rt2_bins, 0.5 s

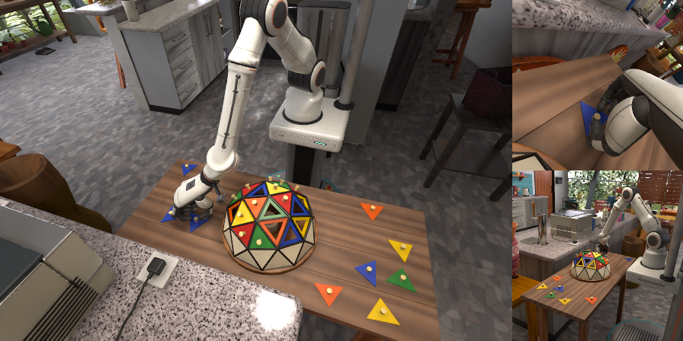R 592 -250 11, 1 0 -100, 46 -89 0, 8, tips 24 46 155, 25 88 157, 9 61 105, -14 57 94, -30 55 85. Base. Camera 1008 186 789, -65 -29 -70, -36 93 -4

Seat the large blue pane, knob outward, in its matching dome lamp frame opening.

0 129 128 127 128 128 128 255 128 131 128 129 123 128 128 128 128 128 128 128 128 128 128 128 128 128
